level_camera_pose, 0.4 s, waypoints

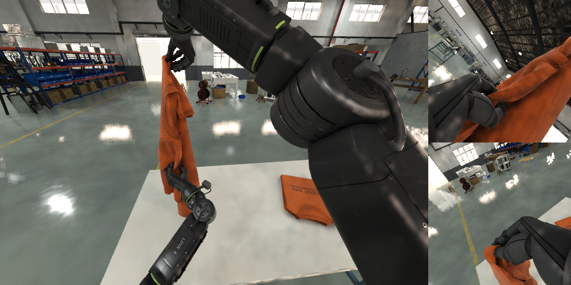R -130 2 484, -72 55 42, 62 26 74, 0, tips 13 37 105, 19 46 107, 4 44 106, -10 38 102, -23 40 92. L -137 351 436, -10 -17 98, 97 21 13, 2, tips 15 -42 96, 17 -53 103, 4 -61 103, -10 -65 102, -23 -67 92. Base. Head -5 30. Camera 1635, 0 50 86, 100 0 0
R468501371428555542562526574000t500500500i500500500m500500500r500500500l500500500 L466588359490483598597521513002t500500500i500500500m500500500r500500500l500500500 B500500500 E500500

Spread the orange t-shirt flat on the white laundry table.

Rt505539474i496475487m500487492r500501500 L465588359490483598597521513008t498510505i500502500m500506501r500513500l500513500
